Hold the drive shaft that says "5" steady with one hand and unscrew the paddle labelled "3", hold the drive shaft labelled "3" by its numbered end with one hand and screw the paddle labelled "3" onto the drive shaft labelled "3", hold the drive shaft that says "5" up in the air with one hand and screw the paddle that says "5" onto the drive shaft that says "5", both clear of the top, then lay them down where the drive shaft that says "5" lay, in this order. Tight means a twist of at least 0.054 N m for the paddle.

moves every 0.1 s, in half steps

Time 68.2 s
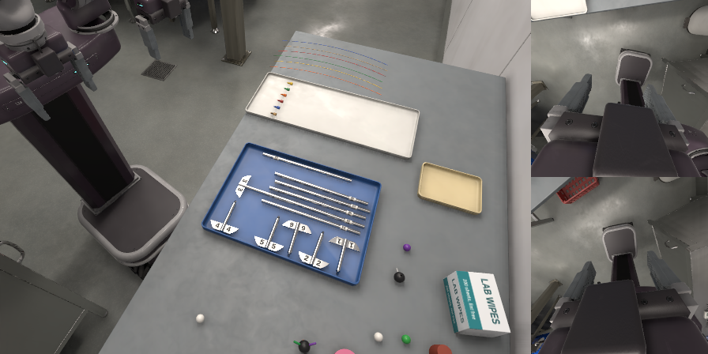C555 R403609373499600500437499422094e344517385 L445612426500600500438500421094e396516455

R498498501 L498498501
B502503498
B506509494
B513519489
B519529483
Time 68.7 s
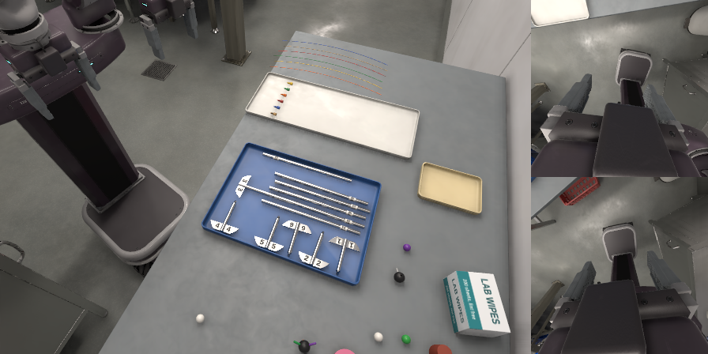C555 R405609373500600500436500423094e348517387 L448612425501600500437500422094e401516456

B525537477
B531544473
B535549470
L501500497 B537553467
B539555465
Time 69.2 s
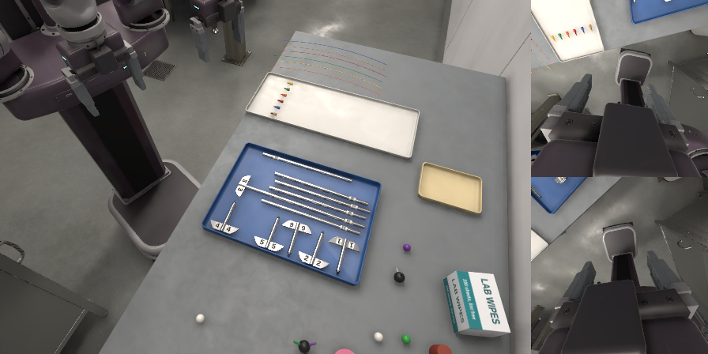C555 R429609375499600500428500431094e370517394 L478612422500600500429500430094e430516457

B539556465
B539555466
B536551468
B532547471
B527541475
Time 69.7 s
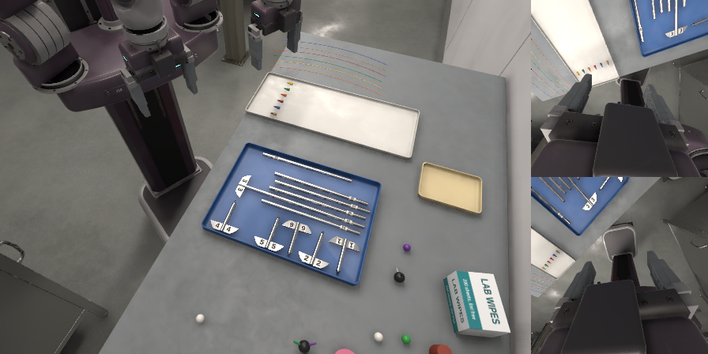C555 R452609373499600500421499439094e398517399 L506613415500600500421500438094e465516455

B523533480
B517524485
B510515491
hold
hold
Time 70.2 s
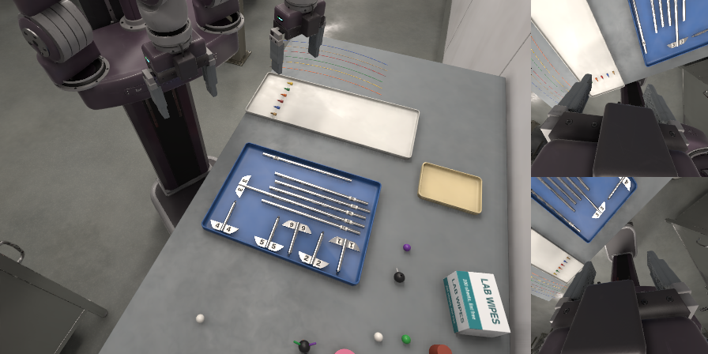C555 R462609372499600500418499443094e409516401 L517612411500600500419500442094e478516453

hold
hold
hold
hold
hold
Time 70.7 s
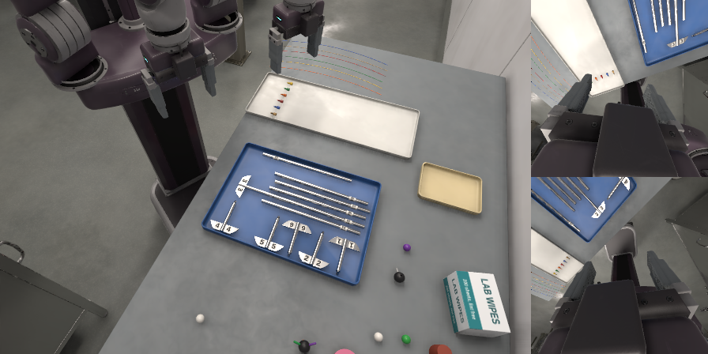C555 R462609372499600500418499443094e409517400 L517612411500600500419500442094e478516453

hold
hold
R498494501 L498494501
R498482501e500482500 L498482501e500482500
R498466501e500464500 L498466501e502464499
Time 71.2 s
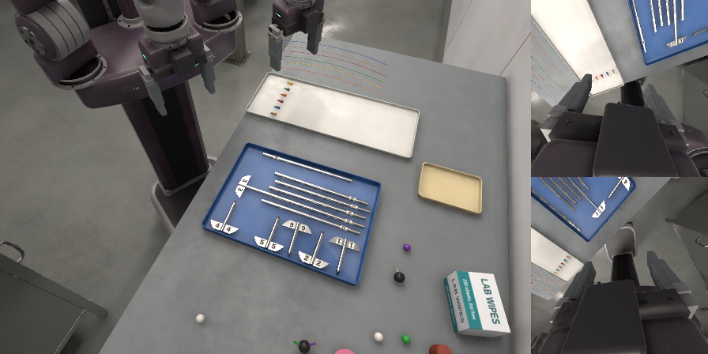C555 R461607372499600500418499443094e409515401 L517610411500600500419500442094e478515453

R498452501e500454500 L498452501e500454500
R498444501e496454502 L498444501e497454504
R498446501e496454502 L498444501e497456504
R498454501e500456500 L498454501e500456500
R498456501e500456500 L498456501e502456499
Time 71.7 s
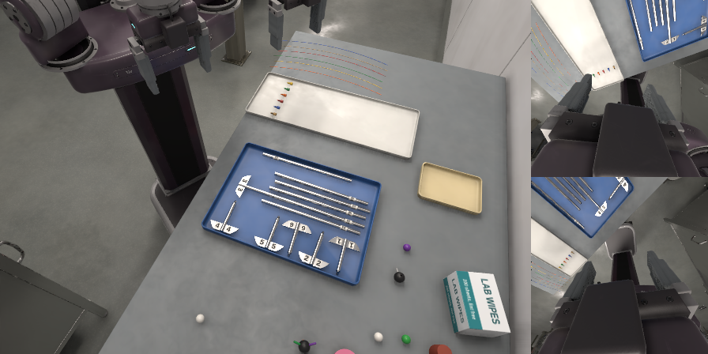C555 R461594372499600500418499443094e408503401 L517597411500600500419500442094e478503454

R498456501e500456500 L498456501e500456500
R498454501e500456500 L498454501e500456500
R498456501e500456500 L498456501e500456500
R498460501e502458499 L498460501e502458499
R498470501e505460497 L498470501e504460495
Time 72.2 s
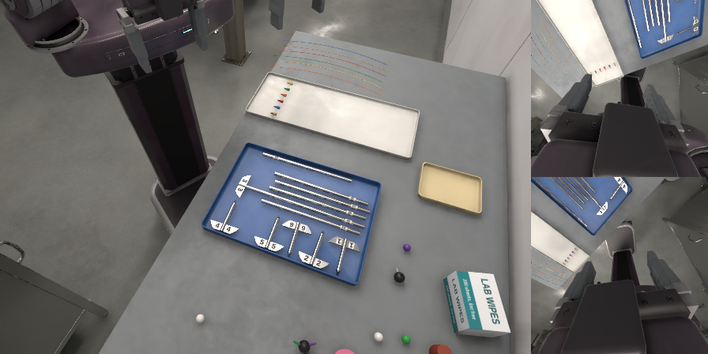C555 R461583372499600500418499443094e408492401 L517586411500600500419500442094e478491453

R498484501 L498484501e504476495
R498496501
hold
hold
hold
R510500488496502493500 L498504496500506500460
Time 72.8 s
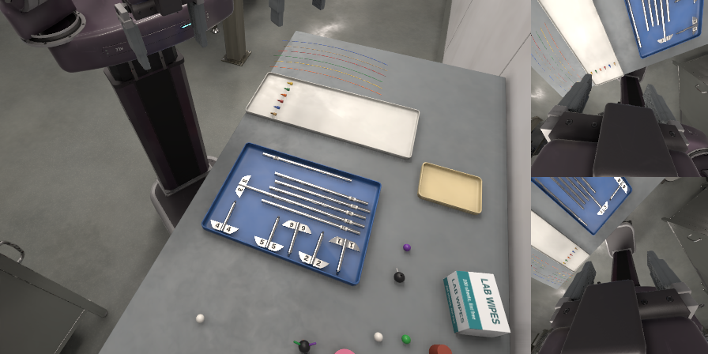C555 R461582372499600500418499443094e409489400 L517585411500600500419500442094e478488453

R527502470493502486500 L497512490500514500460
R550504445485504476500 L499524480500524500460
R570506421479508468500 L499534471500534500460
R586502397473510457500 L499542464500542500460
R594498377467512449500 L499548460500548500500
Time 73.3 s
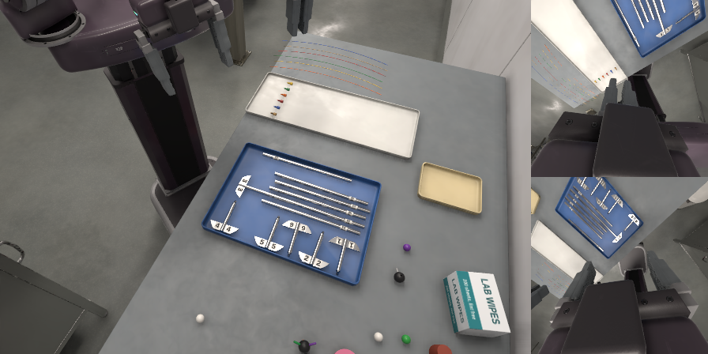C555 R476583356522597486416511446094e414491396 L517592406500600500407500464013e483491446

R587488365462514448500 L498552458497552499500
R577478357459514447500 L498552458497554499500
R561468353457514448500 L498552456497554499500
R546462350454514450500 L498552456500554500500
R526458351450514452500 L498552458500554500500
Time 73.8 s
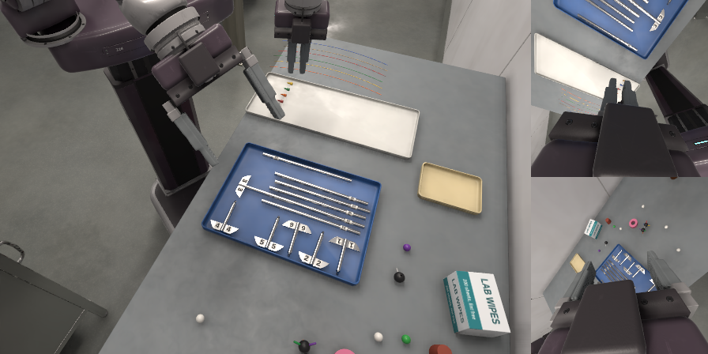C555 R494580322553572455419528449094e421498384 L517605395500600500400500506013e490499432

R509456353447510455500 L498552458497552499500
R497456369444504461500 L498552458497552499500
R491460387442496467500 L498552458497554499500
R486472417441486474500 L498552458498554501500
R484484443441476481500 L498552458498554501500
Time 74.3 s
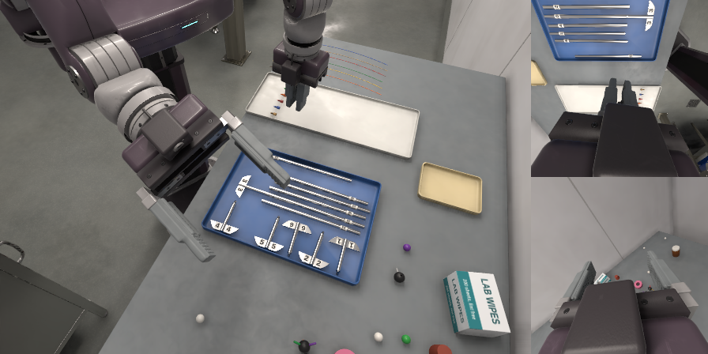C555 R496570287571519432430526434094e424511367 L518620382500600500417499556013e495509419

R481504472445466486500 L498552458497552499500
R476526497450458490500 L498552458497552499500
R465550525458450493500 L500552457497552499500
R454570546466444495500 L500550457499554498500
R444588565474442498500 L498550458499554498500
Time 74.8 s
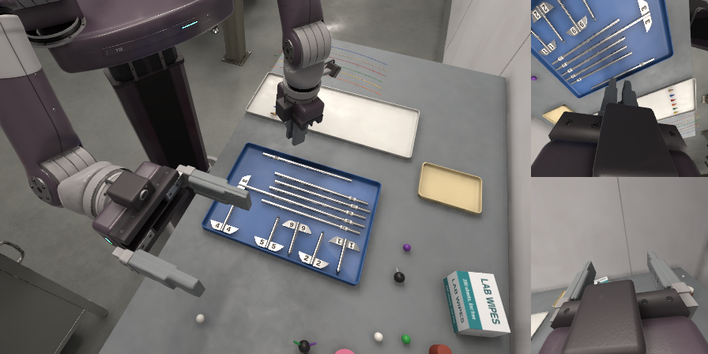C555 R489579287592490463463498407094e418530349 L518635370500600501453499588013e497523407

R432600578482442500500 L499552460498554501500
R423604585490444503500 L501552459498552501500
R417606588495446507500 L501552459497552499500
R415606592500448509500 L499554460497550499500
R410602592503452510500 L501554463497548499500
